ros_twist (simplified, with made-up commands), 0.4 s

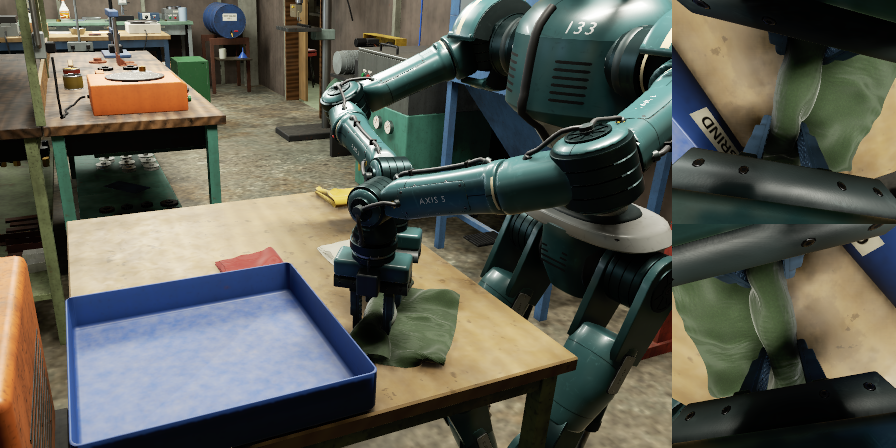R 396 -22 22, 5 6 -100, 76 -65 0, 37. L 460 49 22, -5 -6 -100, -75 67 0, 36. Base. Camera 891 757 518, -43 -83 -37, -89 45 2

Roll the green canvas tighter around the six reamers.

right_twist: {linear: {x: -0.022, y: 0.020, z: -0.002}, angular: {x: -0.12, y: -0.17, z: -0.01}}
right_gripper: {position: 0.074}
left_twist: {linear: {x: -0.024, y: 0.019, z: -0.002}, angular: {x: -0.14, y: -0.13, z: 0.00}}
left_gripper: {position: 0.074}
cmd_vel: {linear: {x: 0.000, y: 0.000}, angular: {z: 0.000}}
